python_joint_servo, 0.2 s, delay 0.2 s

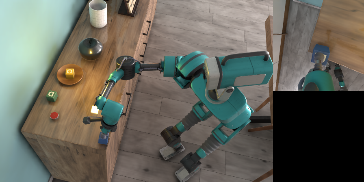R joints 116 37 -68 81 -110 90 54, 576 -142 866, 33 3 -94, -22 -97 -11, 0. Torso joints 295. Camera 763 263 1898, -36 -43 -83, -84 54 8
arm.servo_j([2.030, 0.646, -1.190, 1.417, -1.919, 1.577, 0.946])
arm.gripper.move(0.000)
torso.move(0.295)

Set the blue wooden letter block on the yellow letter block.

arm.servo_j([2.098, 0.689, -1.152, 1.413, -1.871, 1.649, 0.896])
